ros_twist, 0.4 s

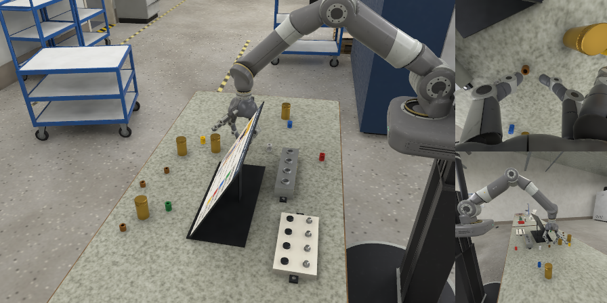R 683 13 58, 0 0 -100, 95 -31 0, 31, tips 0 -28 176, 30 125 157, 0 26 178, -30 125 157. Base. Camera 303 1326 854, 27 -80 -54, -95 -31 -2

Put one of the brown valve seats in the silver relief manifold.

twist: {linear: {x: -0.026, y: 0.013, z: -0.017}, angular: {x: 0.00, y: 0.00, z: 0.00}}
gripper: {position: 0.031}
thumb: {thumb_x: 0.000, thumb_y: 0.000, thumb_z: 0.000}
index: {index_x: 0.000, index_y: 0.000, index_z: 0.000}
middle: {middle_x: 0.000, middle_y: 0.000, middle_z: 0.000}
ring: {ring_x: 0.000, ring_y: 0.000, ring_z: 0.000}
cmd_vel: {linear: {x: 0.000, y: 0.000}, angular: {z: 0.000}}
